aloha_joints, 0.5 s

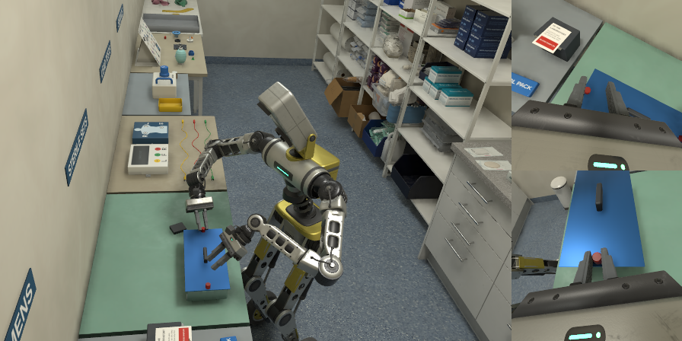R joints 25 59 -40 119 -91 50 -38, 396 -122 102, 23 75 -62, 96 -28 1, 17. L joints 55 46 -58 123 -149 78 56, 514 147 189, 76 -14 -64, -18 -98 0, 36. Torso joints 406. Base. Camera 1154 1161 1348, -52 -66 -54, -81 57 8
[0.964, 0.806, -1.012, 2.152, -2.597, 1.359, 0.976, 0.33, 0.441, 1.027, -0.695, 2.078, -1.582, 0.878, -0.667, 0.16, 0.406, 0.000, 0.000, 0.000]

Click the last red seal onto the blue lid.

[0.966, 0.806, -1.011, 2.154, -2.595, 1.362, 0.976, 0.33, 0.466, 1.025, -0.701, 2.091, -1.603, 0.910, -0.622, 0.00, 0.406, 0.000, 0.000, 0.000]
